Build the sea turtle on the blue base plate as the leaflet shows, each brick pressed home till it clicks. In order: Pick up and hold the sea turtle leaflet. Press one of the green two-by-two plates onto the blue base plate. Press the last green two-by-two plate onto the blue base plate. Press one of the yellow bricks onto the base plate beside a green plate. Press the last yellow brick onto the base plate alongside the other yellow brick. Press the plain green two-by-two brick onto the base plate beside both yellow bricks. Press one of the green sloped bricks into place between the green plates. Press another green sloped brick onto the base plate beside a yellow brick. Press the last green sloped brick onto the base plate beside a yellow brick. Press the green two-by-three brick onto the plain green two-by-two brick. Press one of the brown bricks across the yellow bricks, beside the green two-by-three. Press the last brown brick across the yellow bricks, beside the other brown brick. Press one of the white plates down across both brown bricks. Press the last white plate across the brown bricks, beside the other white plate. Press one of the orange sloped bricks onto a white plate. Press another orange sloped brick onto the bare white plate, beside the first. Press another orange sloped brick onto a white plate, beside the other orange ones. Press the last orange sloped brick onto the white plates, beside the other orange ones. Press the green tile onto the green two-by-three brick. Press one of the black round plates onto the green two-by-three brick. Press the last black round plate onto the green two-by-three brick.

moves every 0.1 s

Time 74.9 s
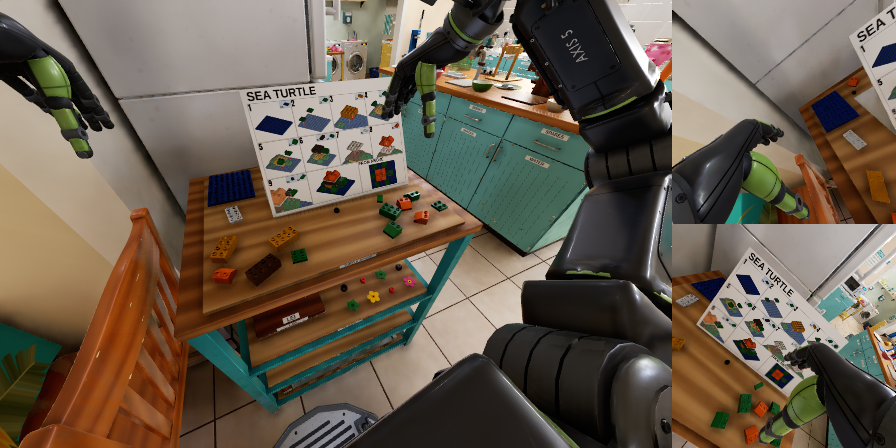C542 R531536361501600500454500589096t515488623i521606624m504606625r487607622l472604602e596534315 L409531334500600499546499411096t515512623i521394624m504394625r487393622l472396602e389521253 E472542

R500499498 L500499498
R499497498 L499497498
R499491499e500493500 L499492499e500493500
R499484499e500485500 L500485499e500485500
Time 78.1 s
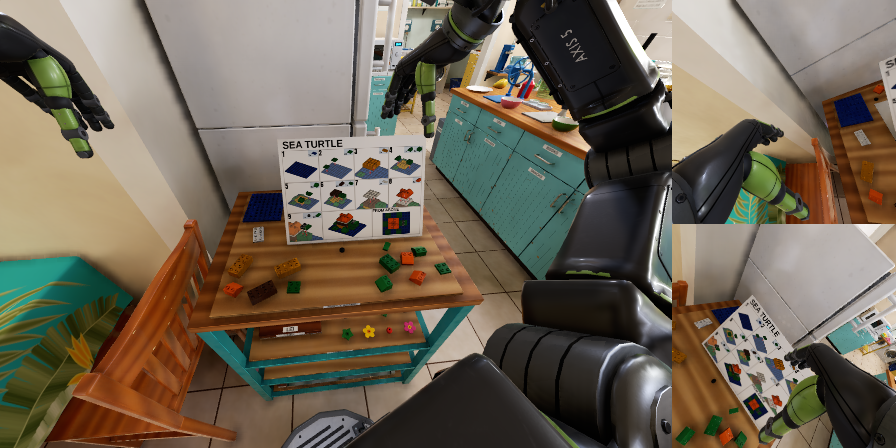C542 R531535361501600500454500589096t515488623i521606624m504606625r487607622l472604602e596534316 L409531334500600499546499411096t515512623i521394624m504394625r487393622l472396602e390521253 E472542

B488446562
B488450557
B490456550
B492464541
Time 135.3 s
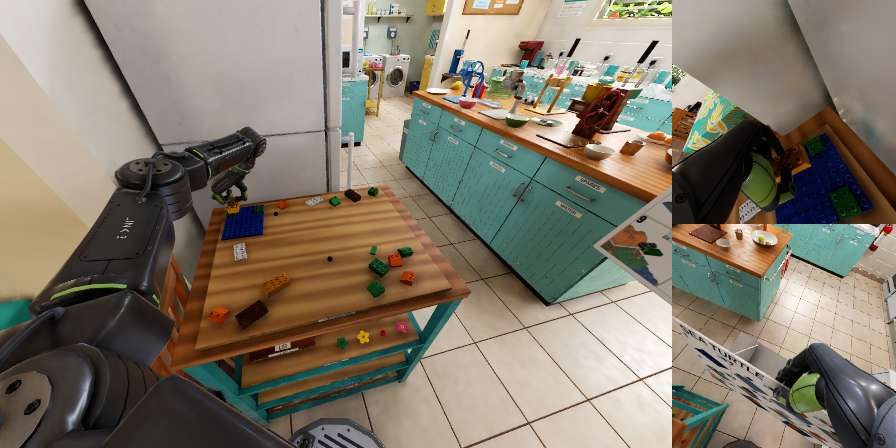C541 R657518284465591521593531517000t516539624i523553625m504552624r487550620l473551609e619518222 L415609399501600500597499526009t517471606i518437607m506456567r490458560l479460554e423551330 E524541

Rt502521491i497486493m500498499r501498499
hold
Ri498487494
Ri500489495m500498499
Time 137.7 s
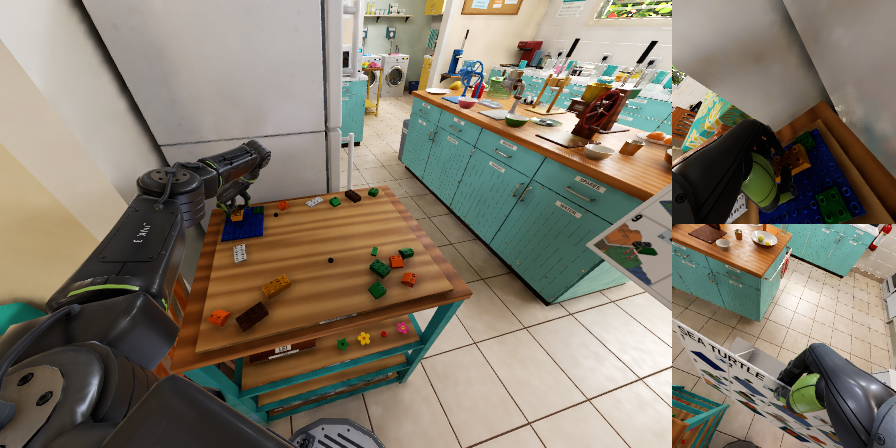C541 R658519283465591522593532517000t515540624i520553626m504553625r488551621l473551609e619518222 L414617399498600499596502527009t517471606i518437607m506456567r490458560l479460554e426556332 E524541

L499502499
L499501499
hold
hold
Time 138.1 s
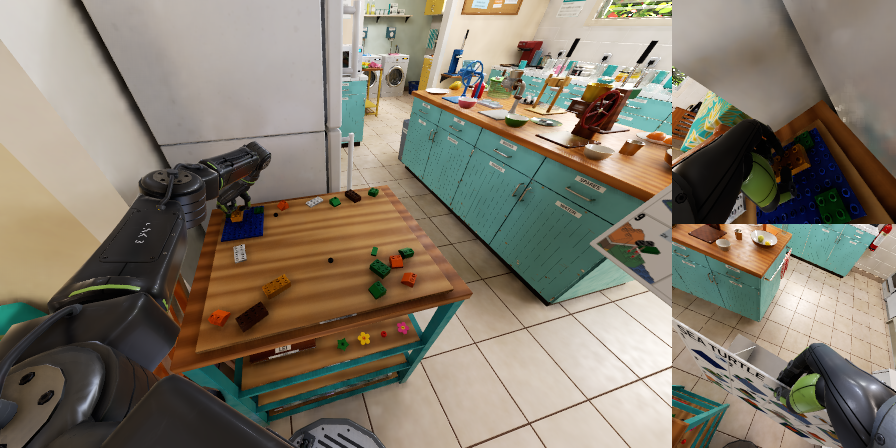C541 R658519283465591522593532517000t515540624i520553626m504553625r488551621l473551609e619518222 L414618400498600500596502527009t517471606i518437607m506456567r490458560l479460554e426557332 E524541

L501501499
L501502499501499500500
L501504499
L499506498
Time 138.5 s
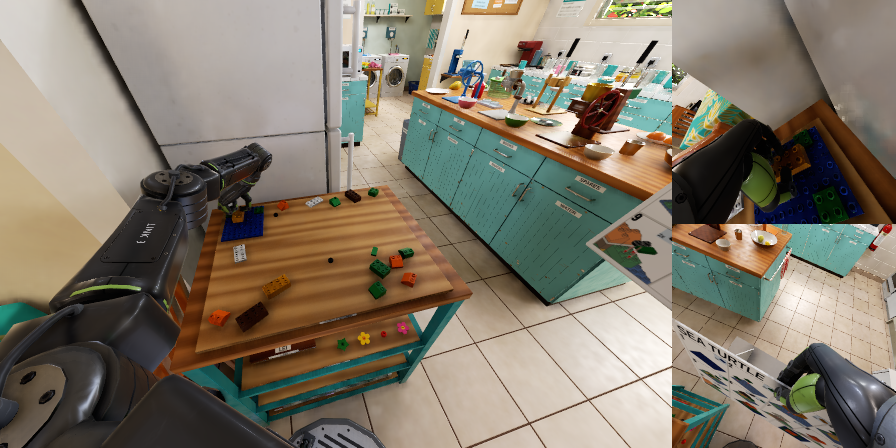C541 R658519283465591522593532517000t515540624i520553626m504553625r488551621l473551609e619518222 L415619400498600500596502528009t517471606i518437607m506456567r490458560l479460554e427558332 E524541

L499505498
L498502499
hold
L499500499
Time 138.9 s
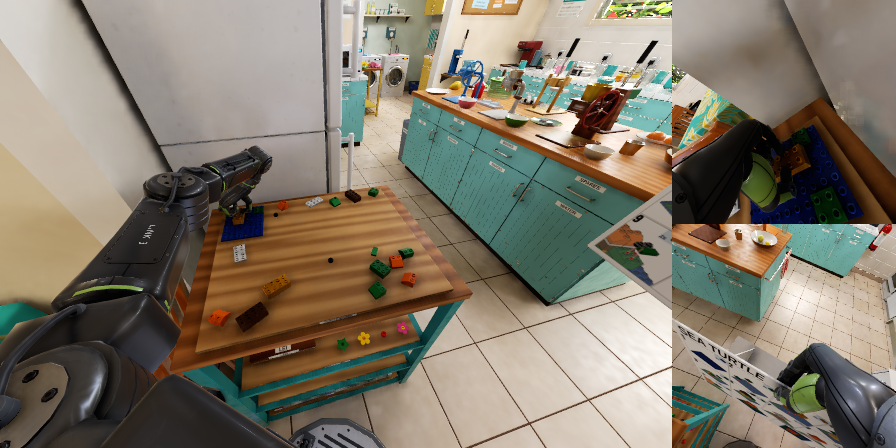C541 R658519283465591522593532517000t515540624i520553626m504553625r488551621l473551609e619518222 L414621400498600500596502528009t517471606i518437607m506456567r490458560l479460554e427558332 E524541

hold
L499501498
hold
hold
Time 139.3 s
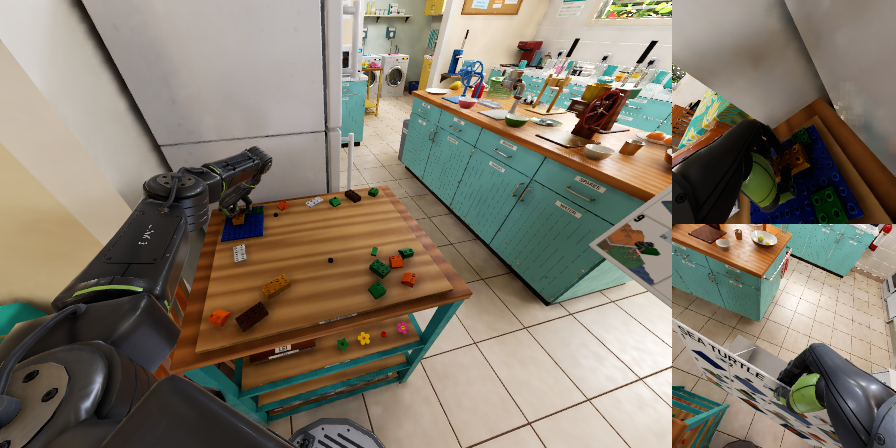C541 R658519283465591522593532517000t515540624i520553626m504553625r488551621l473551609e619518222 L414621400498600501596502528009t517470606i518437607m506456567r490458560l479460554e427559332 E524541

hold
L499501499t501497499
L499503499i501504499m500500499r500500499l500500499
L499506499t501496499m500500498r500499498l500499498
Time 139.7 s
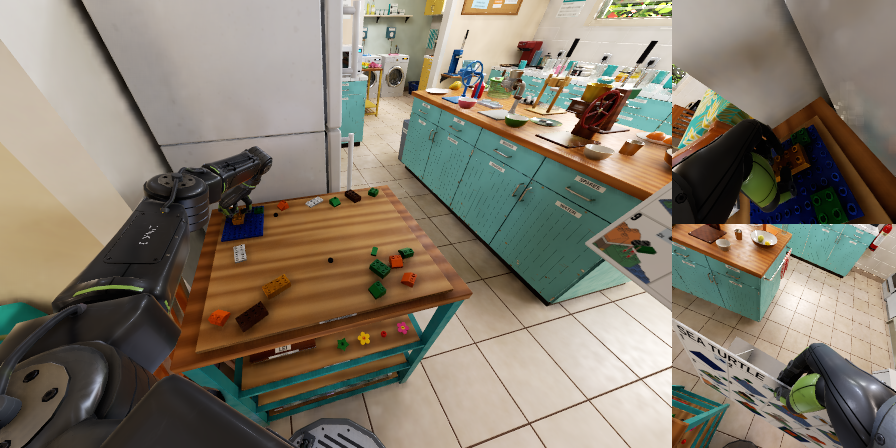C541 R658519283465591522593532517000t515540624i520553626m504553625r488551621l473551609e619518222 L414621400498600501596502528008t517470606i518437607m506456567r490458560l479460554e427559332 E524541

L499509499m500500497r500499497
L499512499l500499498
L499514499m500499498r499499498
L498514499
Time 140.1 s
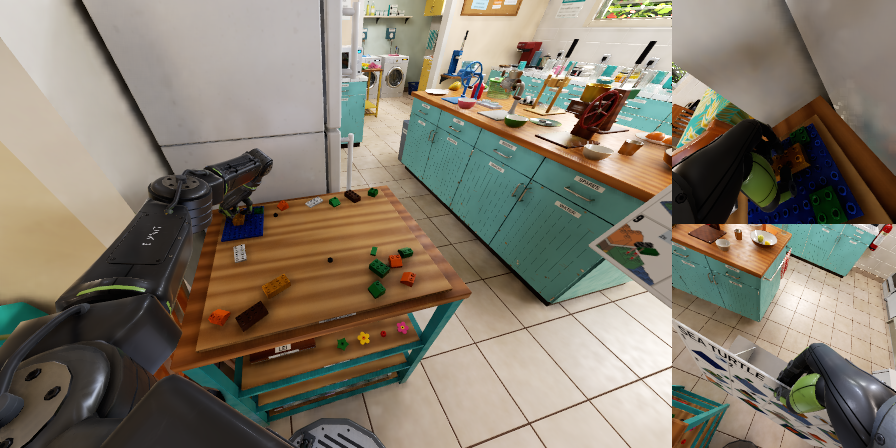C541 R658519284465591522593532517000t515540624i520553626m504553625r488551621l473551609e618518223 L414623400497600501596502528008t517469605i518436606m506455564r490457557l478458552e428560333 E524541

L498515499
L498516499
hold
hold
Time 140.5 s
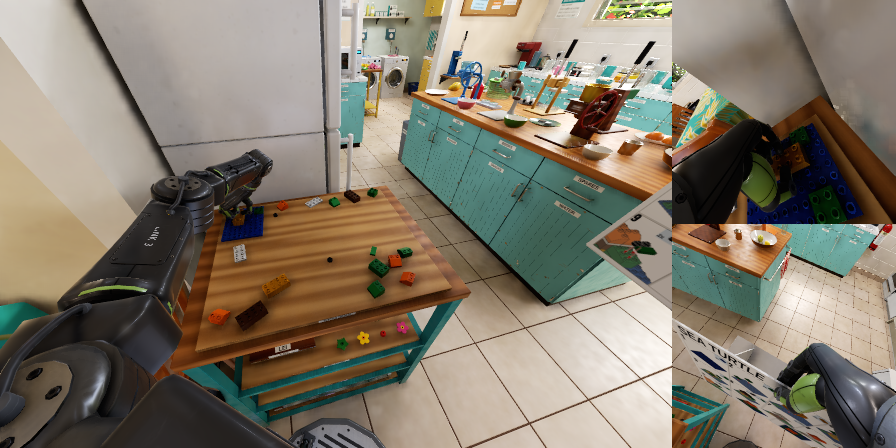C541 R657519284465591522593532517000t515540624i520553626m504553625r488551621l473551609e618518224 L414623401497600502596502528009t517469605i518436606m506455563r490457556l478458551e428560334 E524541

L498507499t500498500i500505500
L498499499t500499500i500502500
L498493499t500501500i500499500
L498487499t500503499i500497499
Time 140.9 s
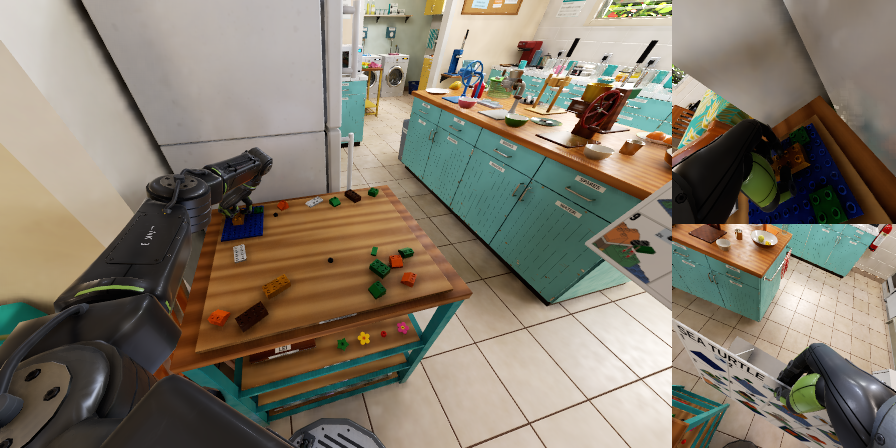C541 R657519284465591522593531517000t515540624i520553626m504553625r488551621l473551609e619518222 L414622400498600500596502528009t517470605i518436607m506455563r490457556l478458551e427559332 E524541

L499478498
L501475497t500503501i500498501m500501504r500501502l500501502
L506481492500502500500m500501507r500502506l500501503
L511490487500504500500i499499501m500502507r500501504
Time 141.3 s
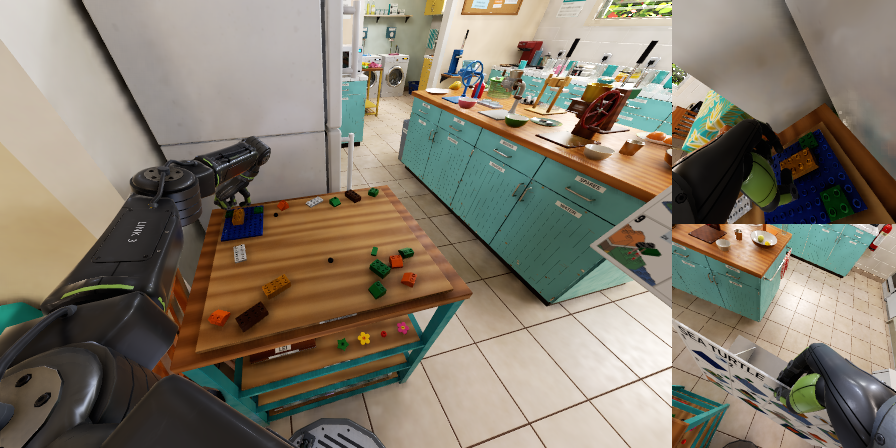C541 R658519283465591522593532517000t515540624i520553626m504553625r488551621l473551609e619518222 L415614399498600501596502528013t517473605i518433606m506456566r490458558l478459552e423555331 E524541

L514494484499510499500t500501501i499499501m500500506l501501505
L515494482499516499500m500500504r501502504
L518493478500519499500r500501505l501501504e473489487
L521492475500519499500r500501503l500500502
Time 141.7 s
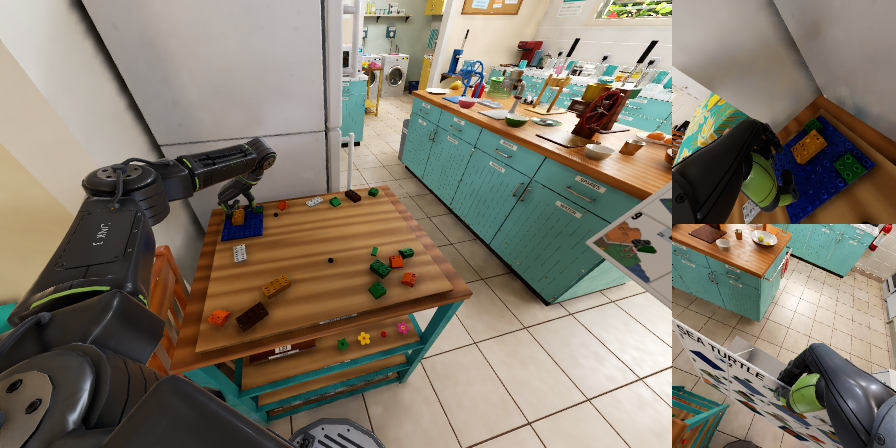C541 R658519283465591522593532517000t515540624i520553626m504553625r488551621l473551609e619518222 L422611391498600500600501506015t517474606i517432608m506456573r490460564l479461558e412551326 E524541

L524492474500519499500m500500501r500500502l500500501
L524492474500519499500
L524492474499519499500
Rt504520492i500486494m500499500 L524491474499519499500
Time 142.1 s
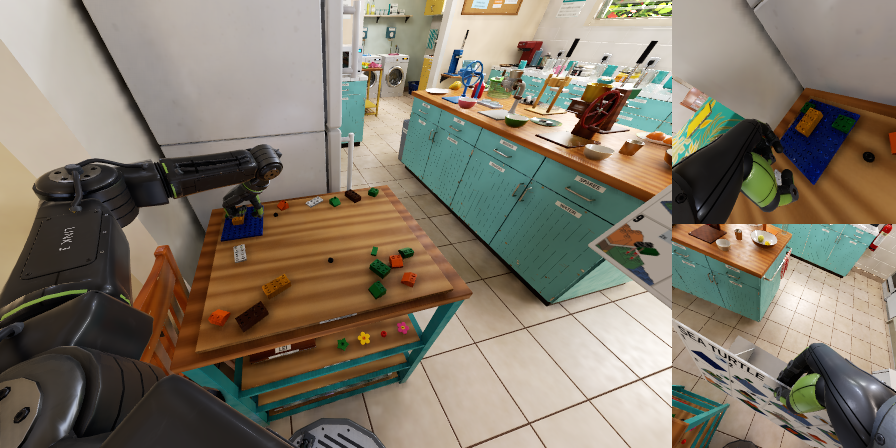C541 R658519283465591522593532517000t515540624i520553626m504553625r488551621l473551609e619518222 L431608382499600501598501482015t517474606i517432608m506456574r490460566l478461559e403549321 E524541

L524491473499519499500
L524491473499519499500
L524491474499519500500e494495495
Ri497486493 L524492474499519500500e495495496
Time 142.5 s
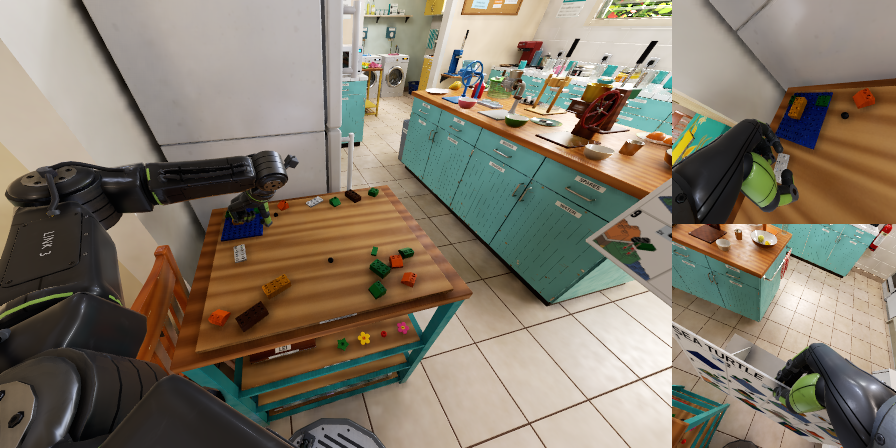C541 R658519283465591522593532517000t517539624i523552626m504553625r488551621l473551609e619518223 L444604369500600500587500451015t517474606i517432608m506456574r490460566l479461559e399548318 E524541

L523492475500519499500e496495496
L521493476500519499500e495498496
L518494479499518500500e495500497
L515494482499517500500e496498497
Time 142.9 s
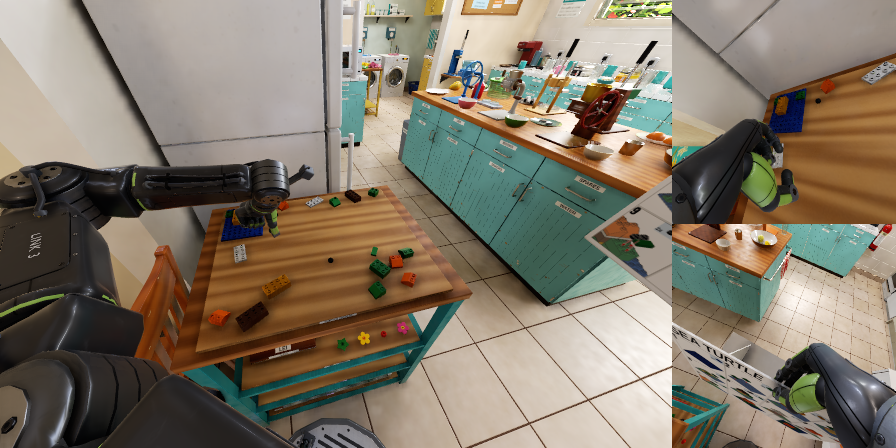C541 R658519283465591522593532517000t517539624i524552625m504553625r488552621l473551609e619518223 L452602360500600500572499431015t517474606i517432608m506456574r490460566l479461559e398547316 E524541

L514495484499512499500
L512495486499506499500
Ri495485493r500496498 L507496492500502500500
L502498497
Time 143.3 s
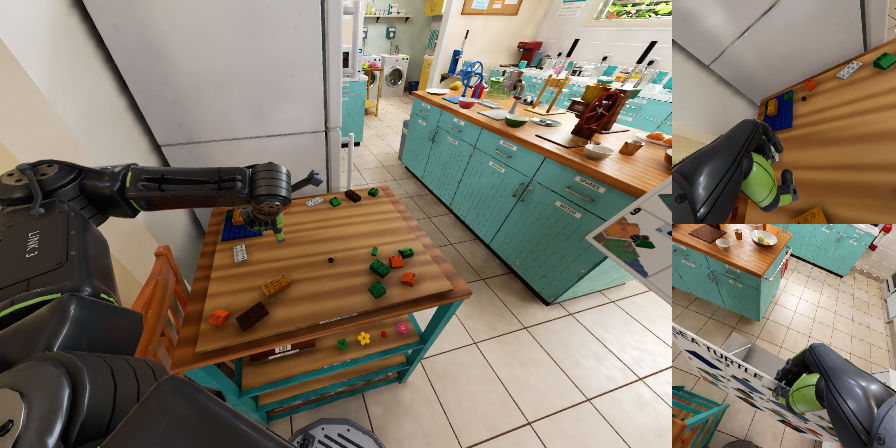C541 R658519284465591522593532517000t517539624i523552625m504553625r488552621l473551609e619518223 L458600354501600499561499421015t517474606i517432608m506456574r490460566l479461559e398546317 E524541

hold
Rt503521491i500487494r501497499
hold
hold
